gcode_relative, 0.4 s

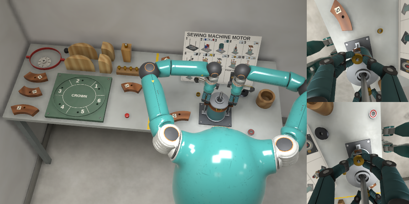R 417 -72 179, 0 0 -100, -99 13 0, 19, tips 0 -18 145, 12 17 146, -12 18 146. L 415 57 178, 0 0 -100, 95 -30 0, 19, tips 0 19 145, 12 -17 146, -12 -17 147. Base. Camera -562 209 1668, 52 7 -85, 12 -99 -1

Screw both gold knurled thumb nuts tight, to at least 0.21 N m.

T1 G91 G1 X0.0 Y-0.8 Z0.3 A0.0 B-0.4 C-41.1 S4.1
T1 M100 (thumb) 0.0 -4.8 1.7
T1 M100 (index) 0.0 2.4 1.2
T1 M100 (middle) 0.0 3.0 1.1
T2 G91 G1 X-0.4 Y-0.8 Z0.0 A0.0 B0.0 C-41.1 S4.0
T2 M100 (thumb) 0.0 4.7 2.4
T2 M100 (index) 0.0 -3.6 1.2
T2 M100 (middle) 0.0 -4.1 1.6
